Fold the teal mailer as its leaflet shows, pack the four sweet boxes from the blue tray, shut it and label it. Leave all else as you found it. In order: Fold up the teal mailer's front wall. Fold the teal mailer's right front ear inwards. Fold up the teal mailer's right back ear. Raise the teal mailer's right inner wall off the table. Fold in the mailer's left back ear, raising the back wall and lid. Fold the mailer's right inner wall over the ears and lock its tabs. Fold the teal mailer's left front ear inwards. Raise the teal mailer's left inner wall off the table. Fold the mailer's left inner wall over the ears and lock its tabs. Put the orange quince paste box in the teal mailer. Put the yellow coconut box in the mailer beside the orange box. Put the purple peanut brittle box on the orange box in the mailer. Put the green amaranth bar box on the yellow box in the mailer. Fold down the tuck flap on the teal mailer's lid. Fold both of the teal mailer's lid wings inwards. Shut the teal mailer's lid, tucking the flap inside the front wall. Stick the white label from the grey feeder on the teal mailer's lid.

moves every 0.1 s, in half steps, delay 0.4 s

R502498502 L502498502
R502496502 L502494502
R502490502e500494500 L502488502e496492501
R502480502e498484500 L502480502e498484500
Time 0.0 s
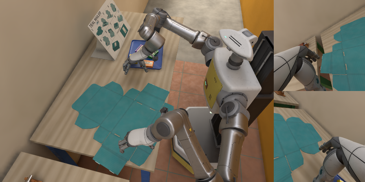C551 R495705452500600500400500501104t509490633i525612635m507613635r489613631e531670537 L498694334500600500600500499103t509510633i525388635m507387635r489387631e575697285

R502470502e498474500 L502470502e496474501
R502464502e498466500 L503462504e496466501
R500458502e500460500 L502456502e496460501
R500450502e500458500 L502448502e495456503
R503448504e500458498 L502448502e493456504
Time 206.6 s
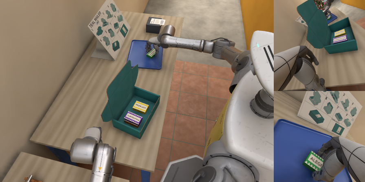C551 R522732526500600500421500562044t513518634i525578636m506578636r488576632e617677464 L455704339500600500512500401028t515480622i516418624m507453580r489456571e471659227

Rt500512498
Rt500512498
R502492498t500512498
R500464498t500512498
R502432498t500512498
R502410491500498500500t500513498
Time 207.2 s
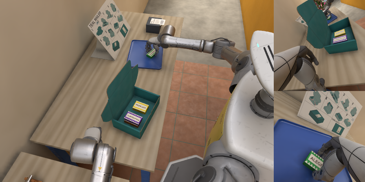C551 R522732526500600500421500562041t514520634i525577636m506577635r489575632e617677464 L455704339500600500512500401028t515480622i516418624m507453580r489456571e471659227

R504400481500492500500t500513498
R509414455500482500500t500513498
R514436430500474500500t500513498
R518460412498468498500t500513498
R519480406498464498500t500513498
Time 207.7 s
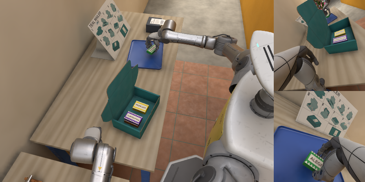C551 R522720525500600500421500561041t514520634i525577636m507577635r489575632e620671466 L455704339500600500512500401028t515480622i516418624m507453580r489456571e471659227

R517492405498462500500t501513498
R516496403498464500500t501513498
R519496404498464498500t501513498
R519496404498462500500t501513498
R517496405498464500500t501513498
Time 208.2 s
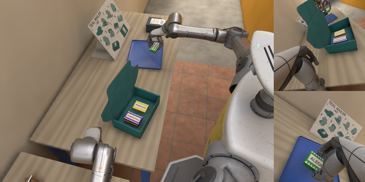C551 R525705507500600501408500540041t514520634i525577636m507577635r489575632e632662467 L456704339500600500512500401028t515480622i516418624m507453580r489456571e471659227

R517496405498464498500t501513498
R511494406498464498500t501513498
R505494409498464500500t501513498
R496496411498464500500t501513498r499497499
R488496413498464500500t501513498
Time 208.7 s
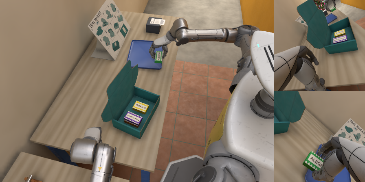C551 R530704481500600501400500507041t514520634i525577636m507577635r489575632e642657466 L455704339500600500512500401028t515480622i516418624m507453580r489456571e471659227

R478494415498462500500t501513498
R471492418498462498500t501513498
R463492420498464498500t500513498r500498500
R459494423498464500500t500513498
R457494423498464500500t500513498
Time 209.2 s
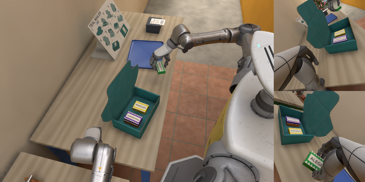C551 R530703457500600501404500474041t514520634i525577636m507577635r488575631e641656466 L455704339500600500512500401028t515480622i516418624m507453580r489456571e471659227

R458492425498464500500t500513498r501497499
R458492425498464500500t500513498
R457492423500464500500t500513498
R458496425500466500500t500513498
R458506425498466502500t500513498
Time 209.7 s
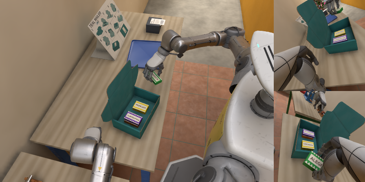C551 R520702436500600501418501442041t514520634i525577636m507577635r488576632e624662469 L455704339500600500512500401028t515480622i516418624m507453580r489456571e471659227

R461528431498466502500t500513498
R467550439500472500500t500513498
R480568461500482500500t500513498
R492576483t500513498
R501570496498498502500t500513498
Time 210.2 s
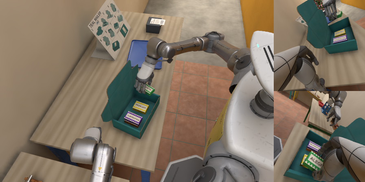C551 R507702415500600500442500418041t514520634i525577636m507577635r489575631e599669468 L455704339500600500512500401028t515480622i516418624m507453580r489456571e471659227

R504558499t500513498
R504542501t500513498
R502530502t500513498
R502516500t500513498
Rt500513498
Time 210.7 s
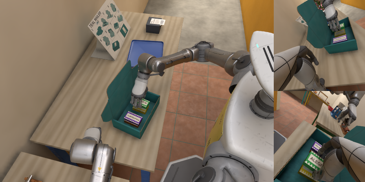C551 R502720406501600500455500411041t514520634i525577636m507577635r489576631e591679461 L455704339500600500512500401028t515480622i516418624m507453580r489456571e471659227

Rt500513498
Rt500513498m500498500
R502498500t500513498
Rt500513498
Rt500513498
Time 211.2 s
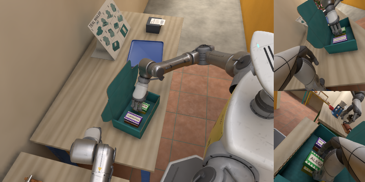C551 R502727406500600500455500411041t514520634i525577636m507577635r489575631e593682460 L455704339500600500512500401028t515480622i516418624m507453580r489456571e471659227

Rt500513498r499498500
R502498500t500513498
Rt500513498m500497499
Rt500513498r500497499
Rt500513498
Rt500512498
Rt500506499i500497499m500499499r500499500
Rt500499500i500501500m500501500r500501500
hold
Ri500501500m500501500r500501500
Rt500499500i500501500m500501500r500501500
Rt500499500i500502500m500502500r500502500
Rt499495500i500505500m500506500r500506500
Rt499493500i500509500m500510500r500512500
Rt499495500i500509500
Rt500498500i500505500r501506500
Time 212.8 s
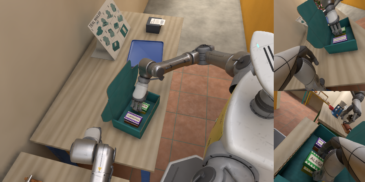C551 R502727406500600500455500411045t513518634i525579636m507578635r488577632e593682460 L455704339500600500512500401028t515480622i516418624m507453580r489456571e471659227

Rt500501500
hold
R502476500t500498500i500503500m500503500r500503500
R502442500t499496500i500505500m500505500r500505500
R510418510500504500500
R522412526500510500500
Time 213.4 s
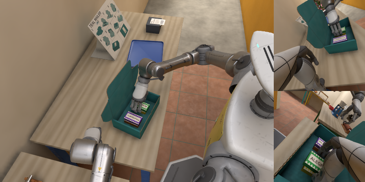C551 R502727406500600500455500411061t512512634i525589636m507589635r489589632e593682460 L455704339500600500512500401028t515480622i516418624m507453580r489456571e471659227

R538428547500516500500
R555456568500524498500t500499500
R566478580500528498500
R569490584500530500500
R568496582500530500500
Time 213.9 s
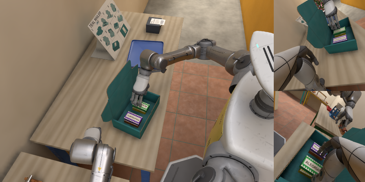C551 R504711409499600500452500412068t512509634i525593636m507593635r489594632e594674464 L455704339500600500511500401028t515480622i516418624m507453580r489456571e471659227

R566496582500530500500
R559494576500526498500
R552496565500524498500
R544496554502520500500
R538496543502516500500
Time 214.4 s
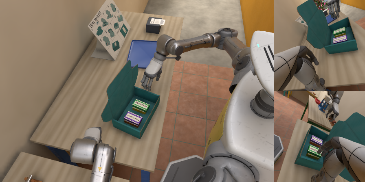C551 R523705432499600500429500430069t512508634i525593636m507593635r489594632e627659469 L455704339500600500512500401028t515480622i516418624m507453580r489456571e471659227

R524496528
R510498510500504500500
hold
hold
hold
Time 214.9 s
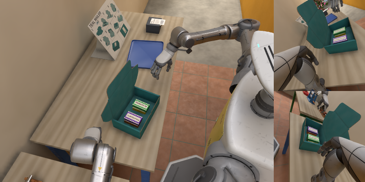C551 R535704448500600500417500445069t512508634i525593636m507593635r489594632e642648468 L455704339500600500512500401028t515480622i516418624m507453580r489456571e471659227

hold
hold
R502500500
hold
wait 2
B496499497
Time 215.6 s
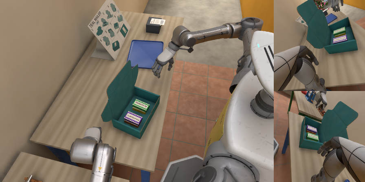C551 R535704449500600500416500445069t512508634i525593636m507593635r489594632e642648468 L455704339500600500512500401028t515480622i516418624m507453580r489456571e471659227

B484496490
B470492482
B457489475
B449487470
B446487468
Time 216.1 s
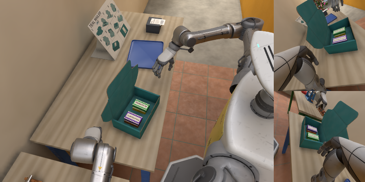C551 R537704449500600500416500446069t512508634i525593636m507593635r489594632e643648467 L456704340500600500511500401028t515480622i516418624m507453580r489456571e471659227

B450488470
B458489474
B470492481
B484496490
hold
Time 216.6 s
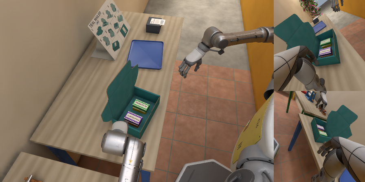C551 R578704446499600500411499455069t512508634i525593636m507593635r489594632e681648455 L486703346499600500500500400028t515480622i516418624m507453580r489456571e486659232

hold
hold
hold
hold
hold
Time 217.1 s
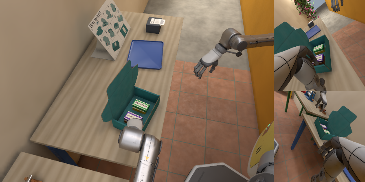C551 R593704444500600500409500459069t512508634i525593636m507593635r489594632e702648446 L497704349500600500496500400028t515480622i516418624m507453580r489456571e495659236

hold
hold
hold
hold
Rt500499500i499502500m500499500
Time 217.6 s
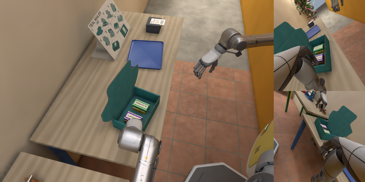C551 R594704444500600500409500459069t512508634i525593636m507593635r489594632e702648446 L497703348500600500496500400028t515480622i516418624m507453580r489456571e495659235

Rt499495501i497507501m499486496r499491498
Rt498489500i494513500m498467479r499472488
Rt497485499i493513499m500457455r500454464
Rt498487498i494511498m501471453r501460450
Rr502480458
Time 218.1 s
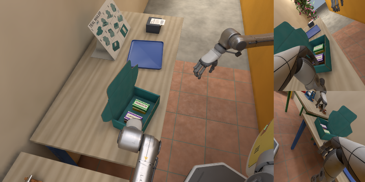C551 R594704444500600500409500459070t512508634i525595636m507593635r489594632e702648446 L497704348500600500496500400028t515480622i516418624m507453580r489456571e495659235

hold
Rm500499496r501499492
Rt500501500r500501495 Lt500499500i500501500
R480492500496508501500t501507501i500496501 L497484507504490499500t501496500i501504500
R448484505490520502500t502510501i500493501 L490464519508476498500t501493500i501507500
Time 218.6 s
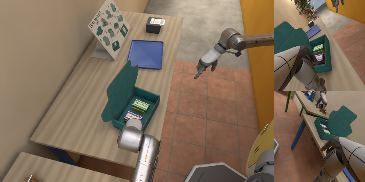C551 R594704444500600500409500459074t509490633i516612634m506548583r489543578e702648446 L497704348500600500496500400028t515480622i516418624m507453580r489456571e495659235

R426478507486528501500t502511501i500490501 L485452526512468498500t502491500i501505500
R418476507484530501500t502511500i500490500 L484448530512466498500t501496500i501505500
R415476505484530503500t502510497i500490500 L485448528512466498500t501496500i501505500
R417476505484532503500t502511493i500490496 L487446527512466500500t500498499i500504499
R418474507484532503500t503510490i500490493 L487446527512466500500t501490498i501509497m500500497r500500498
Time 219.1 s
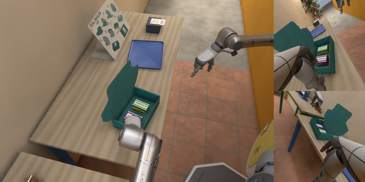C551 R586702445499600495405497469062t510498634i516606635m506547580r489544572e698651448 L496699351501600504508504400020t515475622i517424624m507453580r489456571e495659236

R418474507486532503500t503510491i500490490 L486448530514466499500t500499500i500501500m500500501r500500501
R417476505486532503500t502510495i500491492 L486448530514466497500t500494499i501506499m500500499r500500499
R418476507484532503500t502509498i501491495 L486448530512466498500t499504501i499497502m500500502r500500501
R420476507484532503500i501490498 L486448530512466500500
R420476507484532503500i500494500 L488446529512466500500
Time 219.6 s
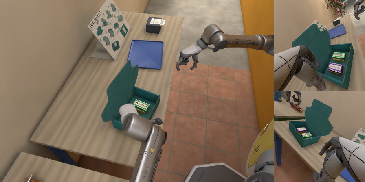C551 R563696447494598480400494498036t514516626i516588630m506547580r489544571e679661452 L491684360500599515539514409007t517466621i518432622m507453578r489456570e493663243

R420476507486532503500t500502500i500495500 L488448529512468500500
R418476507486532503500t500503500i500496500 L488448529512466500500
R417476505484532503500 L485448538512466498500
R417478505484532503500t500501500i500499500 L484450550510466498500
R418482507487530505500t500506499i501493498m500501499r500500498 L484460569508472498500
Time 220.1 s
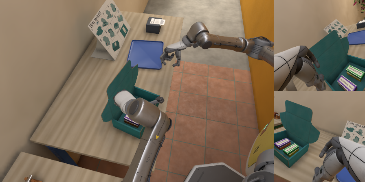C551 R539689449485593468404495528019t516526622i517575624m506547580r489544571e659668453 L487670369495596526566523429011t516469622i518430624m507453580r489456571e491665257

R417488505491526504500t500502500i500499500m500501500r500499500 L485472585506480501500
R425496503494518501500t500504499i500496499 L487486586504490501500
R437504503496510501500t500499500i500502501m500500501r500500501 L490496578e508488570
R449508500 L493502565e507488554
R463510500 L497502552
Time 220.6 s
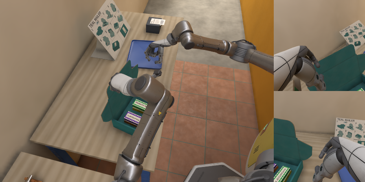C551 R515684450473588460416499554012t516531622i518569623m506547579r489544570e637671451 L482658384489594533585526453012t516469622i518430624m507453580r489456571e489663279

R479506498 L496500531
R494502499 L500500510
R500498498
L502498498
hold
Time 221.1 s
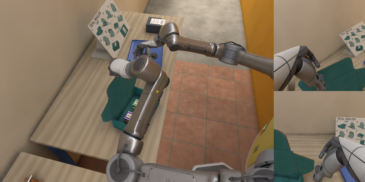C551 R500686451471587459420501560012t516531622i518571624m507547580r489543571e621670446 L479657403488593533586527456012t516469622i518430624m507453580r489456571e491660297

L498512502
L496530511
L495540515
L495542513
L498530509
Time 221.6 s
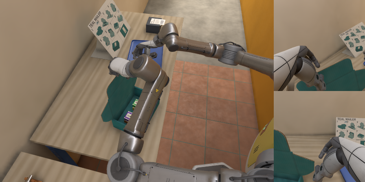C551 R500686451470587460420500560013t516530622i518571624m507547580r489543571e620670446 L479659404487593534586527456012t516469622i518430624m507453580r489456571e491660298

hold
L502510500t500498500i500502500
Lt501495500i501505500
Li501505500
Lt501495500i501506500
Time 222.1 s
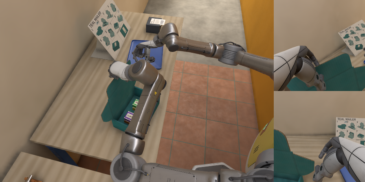C551 R500686451470587460420500560013t516530622i518571624m507547580r489543571e620670446 L477666407487593534585528456012t516469622i518430624m507453578r489456571e493664299

Lt501495500i501505500
Lt501495500i501505500
Lt501495500i500506500
Lt501495500i500501499
Lt501495500
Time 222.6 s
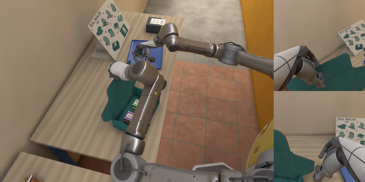C551 R500686451470587460420500560013t516530622i518571624m507547580r489543571e620670446 L477666407487593534585528456002t517463622i519437624m507453578r489456571e493664299

Lt501496500i500499499
L504510499502500502500t500499499i500505498
L506510499507500513500t501492496i502513495m500501500r500500498
L511512496514500526500t501485492i503519490m500500497r500500497e504522481
L517514492516500529500t502482491i504519489m500500497r500500497
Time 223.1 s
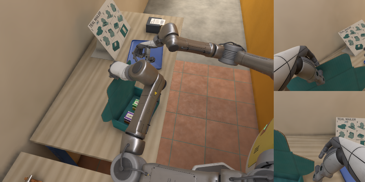C551 R500686451470587460420500560013t516530622i518571624m507547580r489543571e620670446 L477666407487593534585528456000t519456622i519438624m507453577r489456571e493664299

L518514490517500531500t502481491m500500497r500500497
L520516490517500531500t502482492m500500497r500500497
L522520489517500531500t502483493m500500497r500500497
L522524489517500531500t502483493m500500497r500499497
L520530490515502532500t501488496i503515493r500500498
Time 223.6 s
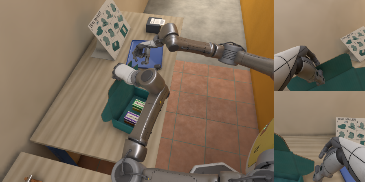C551 R500686451470587460420500560013t516530622i518571624m507547580r489543571e620670446 L480666406467584544577551461000t519456621i519440624m507453574r489456567e494670294

L518538490515502532500t500497499i501505498m500500501r500500501e515534474
L517546492514500530500t500502500i500501500m500500502
L513550495513502522500i499501499
L511550496509502514500t500503501i500504499
L511546494504502507500t500501501i500504499
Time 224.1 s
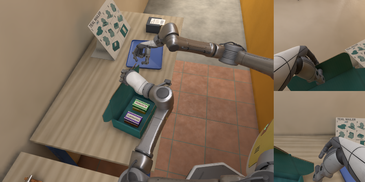C551 R500686451470587460420500560013t516530622i518571624m507547580r489543571e620670446 L485669403445563555558576471000t519454621i520438625m507452570r489456563e498680288

L513546493t499504500i500501499e512518489
L512548491t499508500i500497498m500500502r500501502e510516490
L509548492500500500500t499504500i500502498r500501503e512518491
L502546498t499505500i500501498m500500504e511516496
L492544502t499506501i500501499m500500505r500500503e508510498
